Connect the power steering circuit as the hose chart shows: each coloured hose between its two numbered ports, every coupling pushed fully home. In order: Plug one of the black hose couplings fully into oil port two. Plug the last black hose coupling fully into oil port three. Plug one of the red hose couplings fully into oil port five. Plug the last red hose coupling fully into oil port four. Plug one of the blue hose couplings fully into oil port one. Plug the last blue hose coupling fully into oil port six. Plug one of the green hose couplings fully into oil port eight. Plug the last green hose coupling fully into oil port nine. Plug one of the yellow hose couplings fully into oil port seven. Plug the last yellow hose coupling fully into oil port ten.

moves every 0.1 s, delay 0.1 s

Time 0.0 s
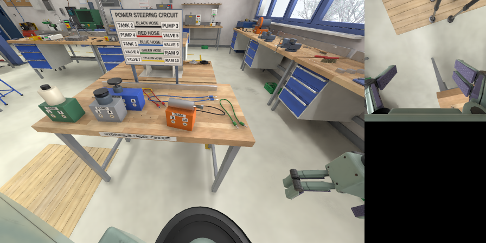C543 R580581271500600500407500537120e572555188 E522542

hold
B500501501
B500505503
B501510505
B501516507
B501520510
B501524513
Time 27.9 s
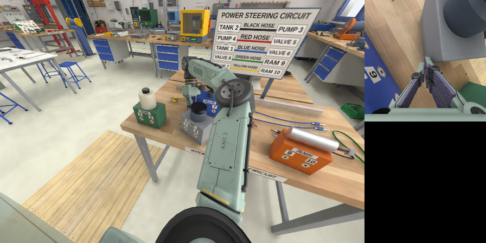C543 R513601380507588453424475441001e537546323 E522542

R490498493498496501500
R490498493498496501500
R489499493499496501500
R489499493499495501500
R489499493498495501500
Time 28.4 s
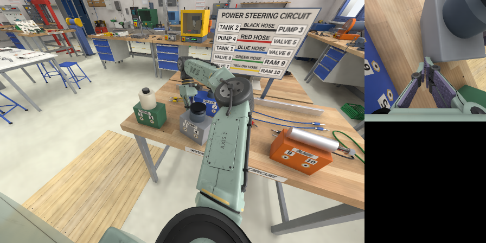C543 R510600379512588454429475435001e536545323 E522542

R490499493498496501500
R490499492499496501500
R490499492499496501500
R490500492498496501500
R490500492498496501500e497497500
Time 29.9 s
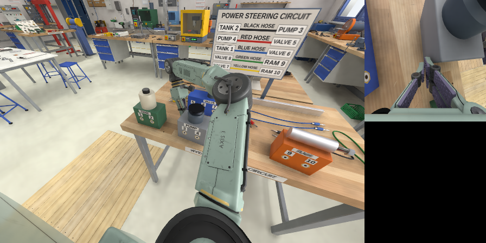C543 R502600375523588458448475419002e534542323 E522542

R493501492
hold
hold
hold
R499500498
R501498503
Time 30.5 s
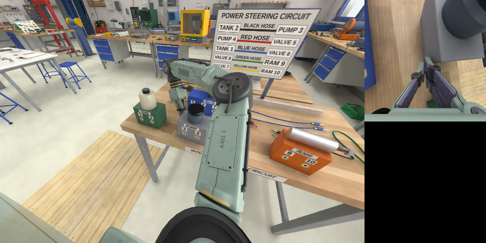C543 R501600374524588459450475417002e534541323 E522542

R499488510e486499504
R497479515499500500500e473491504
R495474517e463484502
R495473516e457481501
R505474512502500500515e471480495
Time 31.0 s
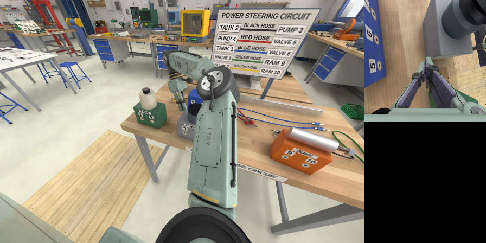C543 R500591381523587457450472418000e524538325 E522542

R525479502504500502500e511483489
R544486493505499503529e546488483
R553491488505499504500e560492478
R550493486505499504522e556495476
R543494487505499503500e547497476
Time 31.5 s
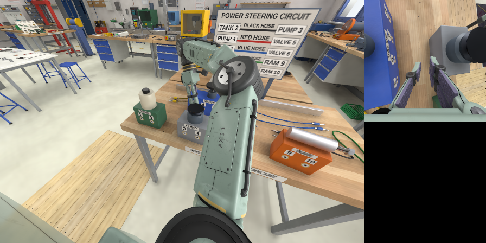C543 R518583380520591464452476415024e532531318 E522542

R539496487504499503500e538498477
R540498486504499503500e536498476
R543499485504499503500e536499473
R548500483504499504500e540506470
R551501482505499504500e542513469
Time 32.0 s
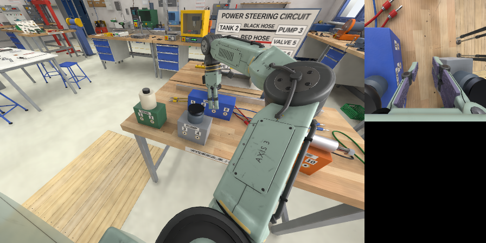C543 R541581372515595472456481412033e555529304 E522542

R552502481505499504500e541516467
R553502481505499504500e534511467
R552502482505499504500e527506467
R553502484505499503500e522506469
R553502484505499503500e519507472
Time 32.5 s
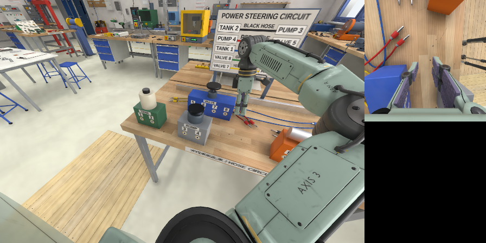C543 R569582362508598482459487410033e574535286 E522542

R552502485505499504500e516507474
R553502485505499504500e515509476
R552504486505499504500e513510480
R552506486505499503500e512512483
R553510486505499503500e511514485
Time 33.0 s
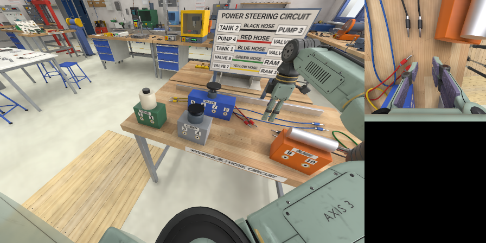C543 R597583354501600492461493408033e583540272 E522542

R551515486505499503500e511516488
R550520487505499503500e510518490
R547522488505499503500e509519494
R538522489504499502500e507516496
R522521494e503508496
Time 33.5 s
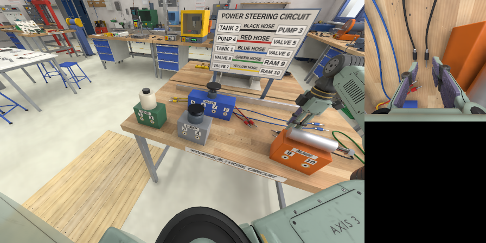C543 R624593347494600501463498407033e589549267 E522542

R509516498501500500500e502504497
R502508500
R501503500
hold
hold
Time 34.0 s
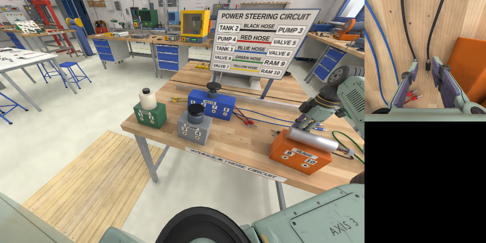C543 R628599346493600502463500407033e590552266 E522542

hold
R491503497500502500500
R484508495500504500500
R488515495500503500500
R495522498
R500525500e503510496
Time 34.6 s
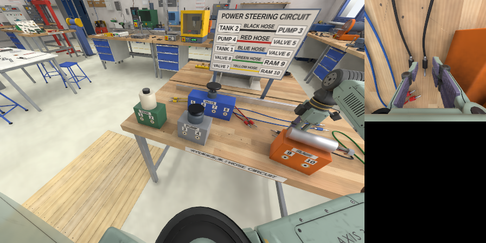C543 R624602344494600502460500408033e591553261 E522542

R501522500e502508498
R500512499e501504498
hold
hold
R500500500500501500482
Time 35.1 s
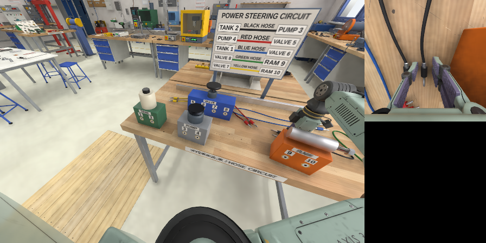C543 R624610344494600502460499408033e592556260 E522542

hold
hold
hold
hold
hold
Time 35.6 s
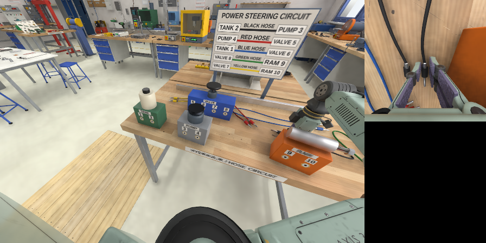C543 R624610344494600502459499409016e592556260 E522542

R500500500500500500497
hold
R500500500500500500496
R499502501500500500509
R499503501
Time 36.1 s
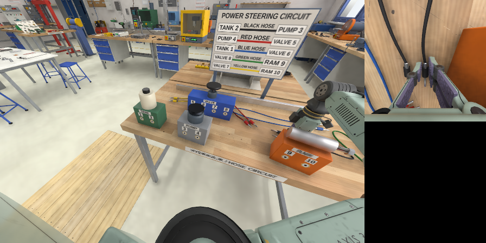C543 R624610344494600502459499409015e592556260 E522542

R499503501
R499503501
R499503500500500500490
hold
hold
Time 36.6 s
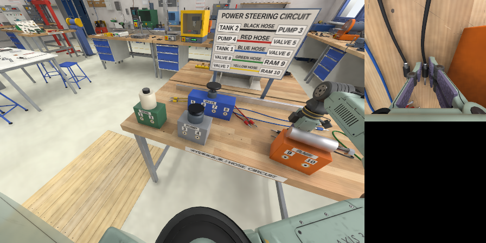C543 R623611344494600502459500409016e592556260 E522542

hold
hold
hold
hold
hold
R499490501
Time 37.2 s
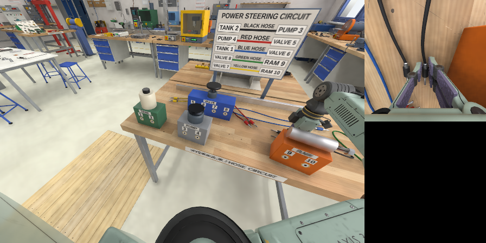C543 R623611344494600503459500409014e592556259 E522542

R496477501
R486467504
R475465508e493479502
R467467510e492478503
R463470512e492481503
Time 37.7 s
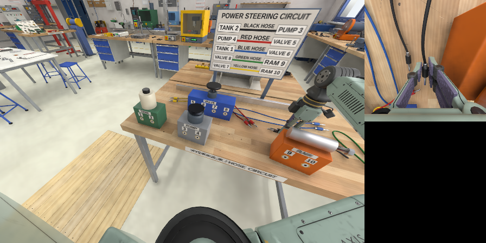C543 R616597347494600503459500409014e590550260 E522542

R460475513e493485505
R456480513e493486506
R454487514e494490507
R454493514e495494509
R453496514e499504512
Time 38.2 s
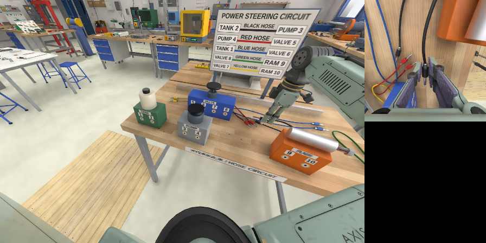C543 R593586354494600502459500409014e587542263 E522542

R452497515
R452497516
R452497516e492495518
R453496517e490494519
R454496517e491501523
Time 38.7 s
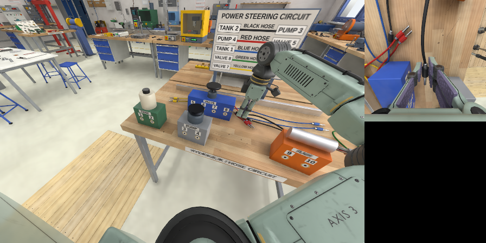C543 R567585362494600502459500409014e584542272 E522542

R454497518e492508527
R454498519e489505528
R454497519e485498527
R454497518500502501500e482495526
R453496519500505501500e479494527
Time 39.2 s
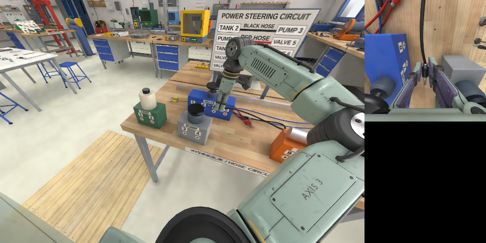C543 R542583372494600502459499409014e578542286 E522542

R453496519500509501500
R454497519499513501500e478504532
R455498518499515501500e476506532
R454498519498517501500e471500529
R454496517498519501500e469495525
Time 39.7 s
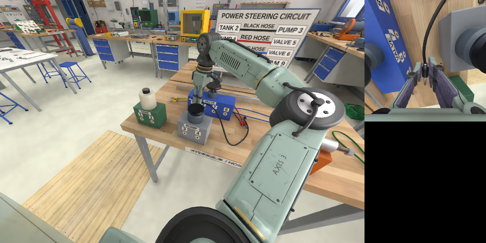C543 R517581382493600501440496420014e566541302 E522542

R456496509498519502500e474493519
R460497498499519502500e484498513
R466497486499518502500e496504506
R471498477499517502500
R471498470498519502500e506501496
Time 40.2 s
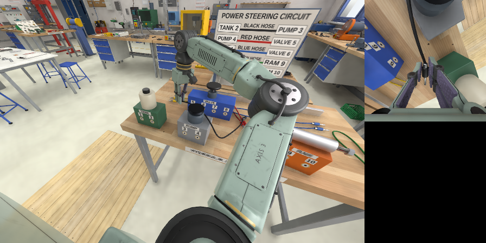C543 R496580381490600501417492445014e555540311 E522542

R468498464498521503500e506503497
R469498462498521503500e507506498
R472498460498522504500e508506497
R473498458498522504500e507501495
R474498459498522504500e504503498
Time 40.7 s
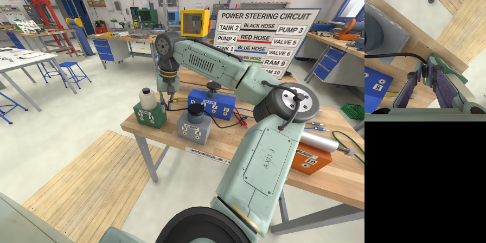C543 R480579361486599504403487481015e559542309 E522542

R475498466498520503500e500502501
R475501476498517503500e494504507
R471509484498515502500e489509514
R467519488499515502500
R468530491500515502500e486512516
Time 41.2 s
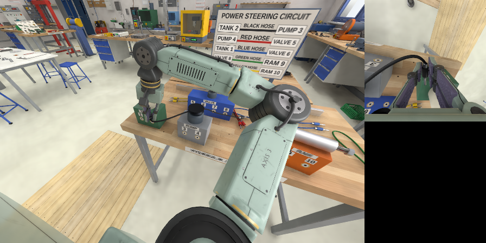C543 R465581347483598506403483515015e558544311 E522542

R471536492500514503500e487521518
R475538495500512503500
R480535498500510502500
R490525502501506501500
R499517507
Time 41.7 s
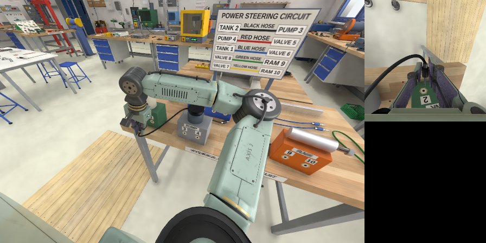C543 R451599344482598510409480535015e551551319 E522542

R502509507
hold
R501500501500500500500
R501500500
hold
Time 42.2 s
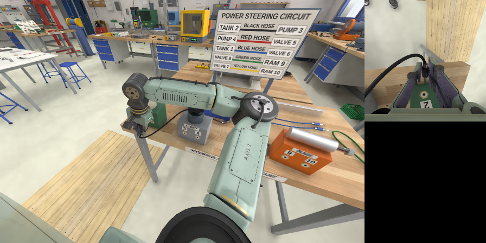C543 R452603346482598511409479536015e551554320 E522542

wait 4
R500499501
R501499503
R503499504501501499500
R504499505
R503498505
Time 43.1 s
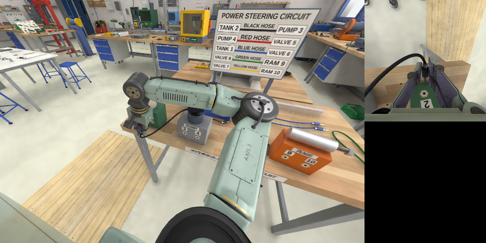C543 R452603347482598511409479536015e551553320 E522542

R503498505501500500500
R503499505
R503499505501500499500
R503499505501501499500
R502499505
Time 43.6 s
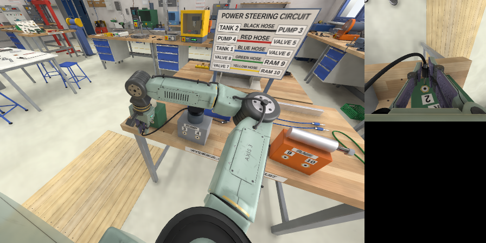C543 R454602350483598513409479536015e551553319 E522542

R502499505
R502500505
R502500505
R503500505
R503500505e501498499
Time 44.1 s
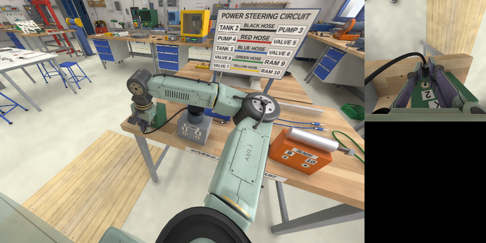C543 R455602353483598513409480537015e552554319 E522542

R502500506e501498499
R502500506e500498499
R502500506
R503500506
R503500507
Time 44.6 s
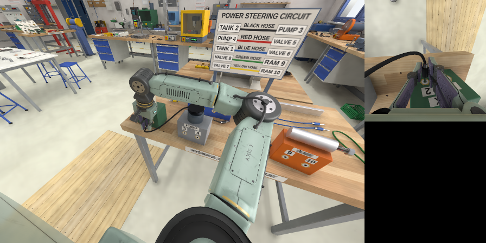C543 R456601356483598513409479537015e552553319 E522542

R503500506
R503500506
R504500508
R504500509
R504500511
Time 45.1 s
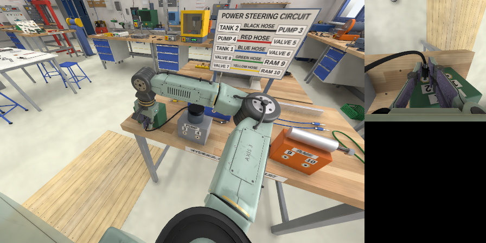C542 R457601358483598512409480536014e552554319 E522542

R504500511
R505500510
R504500508
hold
hold
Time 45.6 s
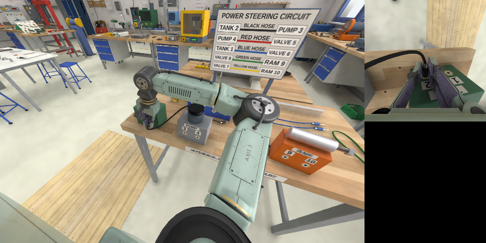C542 R458601360483598512409480536014e552555320 E522542

R502500504
R501500502502501500518
hold
R500500500
hold
hold
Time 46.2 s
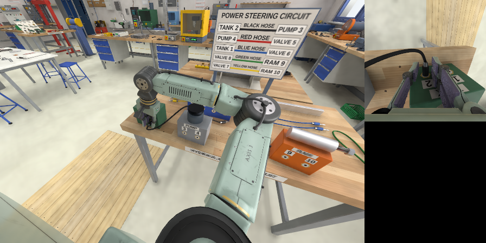C543 R458601360483598514409479536033e552554319 E522542

hold
R500498499
R501489496
R503478493
R507466494500502499500e502480492
R512460497499504499500
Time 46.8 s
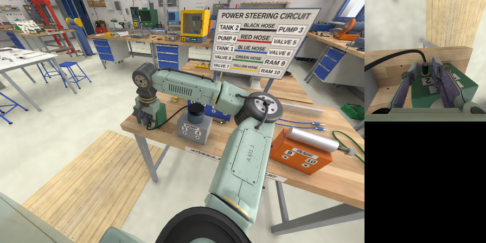C543 R459597358483598514409479536033e553552318 E522542

R516464500499506499500
R521470503499507499500
R527476505499509498500
R532480505499511498500e512487484
R539479506498514498500e514486481
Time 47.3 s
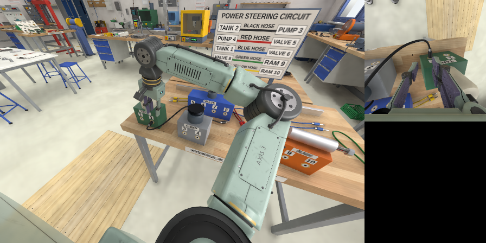C543 R469579359487598515414481547033e556544312 E522542

R544477508498516497500e513486481
R545477508498516497500e512488482
R544477507498515497500e510487482
R538480506498513497500
R532484506499511498500
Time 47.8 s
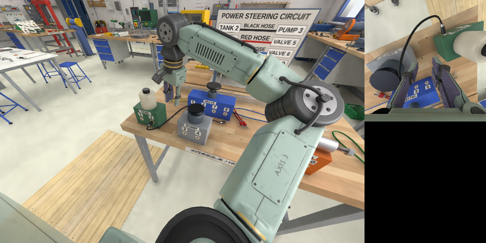C543 R491567362494599514429486570033e563537302 E522542

R534490506499512498500
R539495507498514498500
R545501508498516498500e510497486
R548507508497517498500
R547517507497517498500
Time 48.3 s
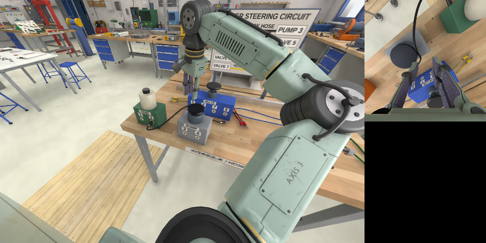C543 R512563366501599511448491585033e567535296 E522542

R543526507498515498500
R539532506498514499500
R537534506498513499500e513513492
R537535506498513499500e511512493
R537535506498513499500e511515494
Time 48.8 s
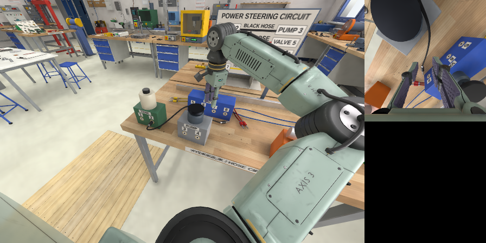C543 R535576369505600505474496597033e574541291 E522542

R536535505498513499500e510515496
R533533505498511499500e508514497
R521527503499507499500e506512498
R509520501500503499500e504509499
R502511500
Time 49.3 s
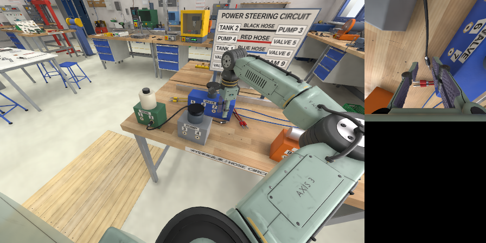C543 R552594372507600500495500600033e579548289 E522542

R500504500
R500501500500500500500
hold
hold
R500502500500494499500
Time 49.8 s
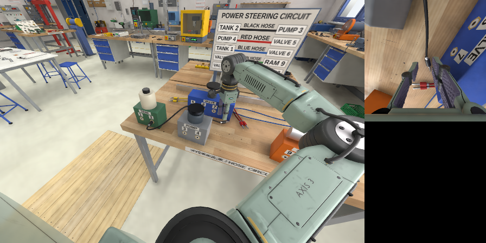C543 R552597372507600500495500600033e580549288 E522542

R500504500500488498500
R500507501501483497500
R500511501501482496500
R501517501501487497500e503506499
R502523501500494499500e504508498
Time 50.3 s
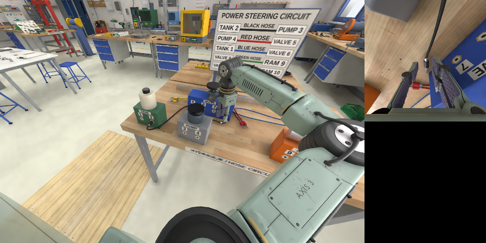C543 R552601372512599503471500596033e581552288 E522542

R503524500
R503520500500500500467
R502512500
hold
hold
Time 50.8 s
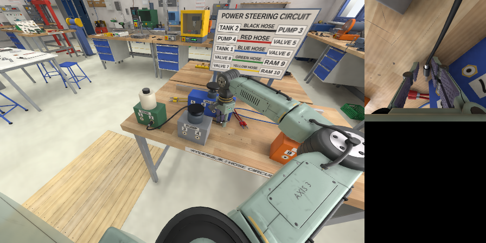C543 R554611373512599504468500595026e582556288 E522542

R500500500
hold
hold
hold
R500498500
